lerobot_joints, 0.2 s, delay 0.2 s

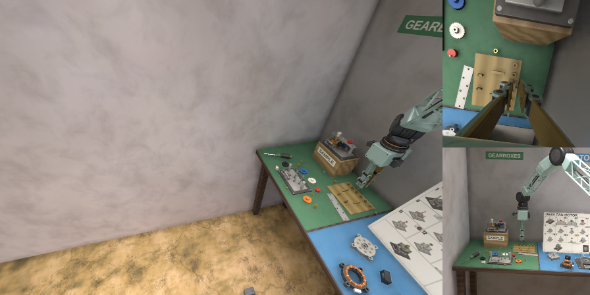R joints 4 52 84 0 44 -50, 924 -64 897, 0 0 -100, 72 -70 0, 15. Torso joints 158. Camera 52 255 1598, 66 41 -63, 53 -85 0
{"j1.pos": 4.0, "j2.pos": 52.4, "j3.pos": 84.3, "j4.pos": -0.3, "j5.pos": 43.5, "j6.pos": -49.5, "grip.pos": 8, "t1.pos": 157.6}

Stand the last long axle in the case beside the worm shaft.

{"j1.pos": 4.0, "j2.pos": 52.5, "j3.pos": 84.4, "j4.pos": -0.3, "j5.pos": 43.2, "j6.pos": -49.5, "grip.pos": 0, "t1.pos": 157.7}
